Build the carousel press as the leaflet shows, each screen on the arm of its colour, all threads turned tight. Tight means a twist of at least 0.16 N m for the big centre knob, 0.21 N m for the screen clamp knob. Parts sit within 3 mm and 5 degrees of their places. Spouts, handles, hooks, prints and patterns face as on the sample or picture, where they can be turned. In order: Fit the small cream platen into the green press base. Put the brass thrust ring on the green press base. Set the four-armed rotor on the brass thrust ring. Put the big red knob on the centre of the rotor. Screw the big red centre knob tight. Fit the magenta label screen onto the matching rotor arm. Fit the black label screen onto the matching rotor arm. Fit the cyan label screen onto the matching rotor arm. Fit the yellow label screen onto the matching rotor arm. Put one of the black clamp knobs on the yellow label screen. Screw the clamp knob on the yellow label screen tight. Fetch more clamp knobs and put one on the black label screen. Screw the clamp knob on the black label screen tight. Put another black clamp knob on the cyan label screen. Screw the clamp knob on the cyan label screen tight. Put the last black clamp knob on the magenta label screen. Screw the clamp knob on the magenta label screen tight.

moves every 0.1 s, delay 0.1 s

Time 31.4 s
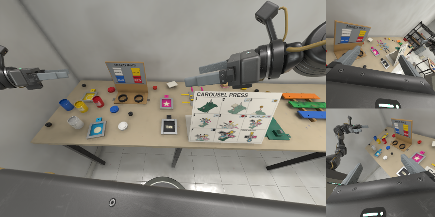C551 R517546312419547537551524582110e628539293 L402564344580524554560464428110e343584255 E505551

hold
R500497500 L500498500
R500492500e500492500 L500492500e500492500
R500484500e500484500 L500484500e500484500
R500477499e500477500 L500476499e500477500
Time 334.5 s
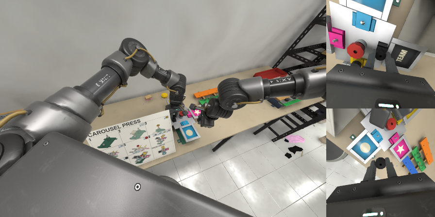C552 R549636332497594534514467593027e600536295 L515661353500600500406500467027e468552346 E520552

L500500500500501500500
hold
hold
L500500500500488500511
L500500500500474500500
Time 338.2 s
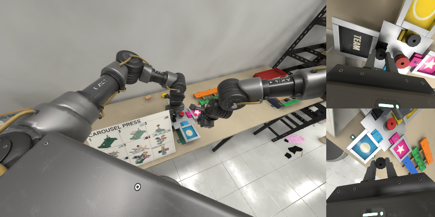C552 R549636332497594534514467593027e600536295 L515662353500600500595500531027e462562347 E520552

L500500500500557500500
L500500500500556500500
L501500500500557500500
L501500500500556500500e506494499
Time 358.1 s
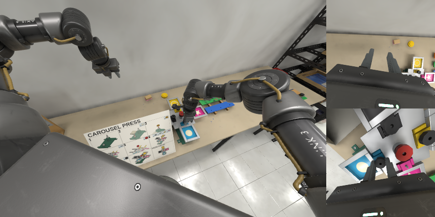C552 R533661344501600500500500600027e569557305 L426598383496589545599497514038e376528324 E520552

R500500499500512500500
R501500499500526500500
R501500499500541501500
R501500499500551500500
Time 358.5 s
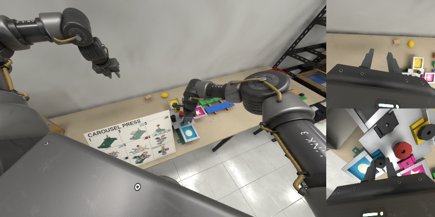C552 R533661343500600500517500599027e569558305 L426598383496589545599497514038e377528324 E520552

R501500499500556500500
R500500499500557500500
R500500500500558500500
R501500500500558501500
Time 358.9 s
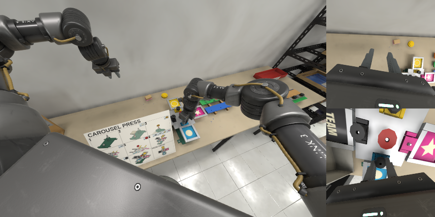C552 R533661343500600500585500552027e572566304 L426598383496589545599497514038e376528324 E520552

R501500500500558500500e503506498
R501500500500557500500e500498500
R500500499500557500500
R500500500500558500500
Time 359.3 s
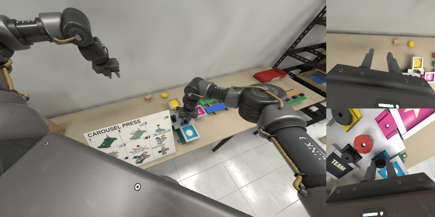C552 R534661344500600500597500474027e573568304 L426599383496589545599497514038e377528325 E520552

R500500499500557500500e503505498
R501500499501557500500e502501500
R501500499500557500500e501499500
R501500499500558500500e501498500
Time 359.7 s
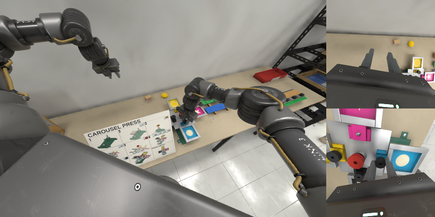C552 R534661343500600500548500412027e573570303 L426599383496589545599497514038e377528324 E520552

R501500499500558500500e501499500
R501500499500558500500e501500500
R501500498500557500500e501501500
R501500498500558500500e501501500
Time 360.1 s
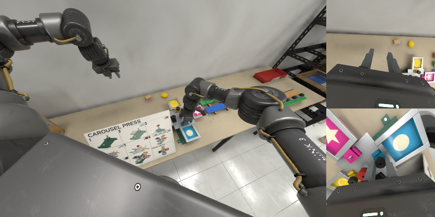C552 R534661344499600500479500402027e573569303 L426599383496589545599497514038e377528324 E520552

R501500498500558500500e501499500
R501500498500558500500e499501501
R501500498499558500500e499502500
R501500498499556500500e499501500
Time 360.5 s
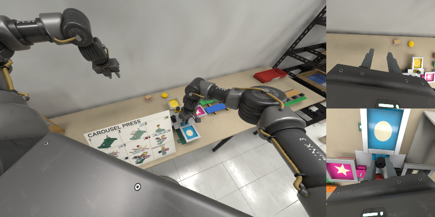C552 R534661344500600501410500456027e573570303 L426599383496589545599497514038e377528324 E520552

R501500497500548500500
R501500497500535500500
R501500497499520500500e498502501
R501500498499508500500
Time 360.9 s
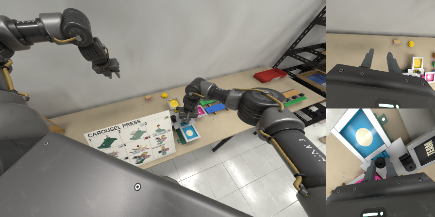C552 R534661344500600501401500515027e574571303 L426599383496589545599497514038e377528324 E520552

hold
hold
hold
R500500498500488500511
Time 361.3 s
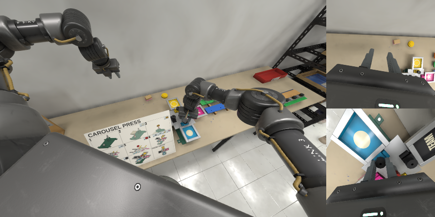C552 R534661344500600500402500519027e573571303 L426599383496589545599497514038e377528324 E520552

R500499498500474500500
R500499499500460500500
R500499500500451499500
R500500500500446499500e495485503
